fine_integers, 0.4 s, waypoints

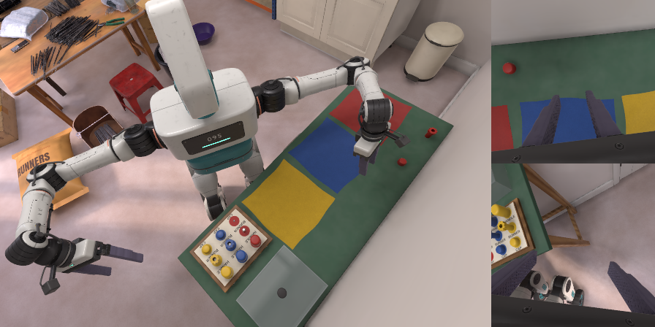R 410 -396 910, 20 35 -92, -6 -93 -37, 128. L 374 460 890, 21 12 -97, 50 -87 0, 46. Base. Camera 624 16 1702, -45 6 -89, 32 94 -10
40958,-39619,91006,-27551,1393,-2551,12800,37360,46044,89034,-29573,-7915,-3611,4571,0,0,0

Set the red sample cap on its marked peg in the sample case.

40978,-39612,90987,-27562,1393,-2549,12800,36304,61173,88017,-28378,-10647,-3469,4571,-13,-5,-1
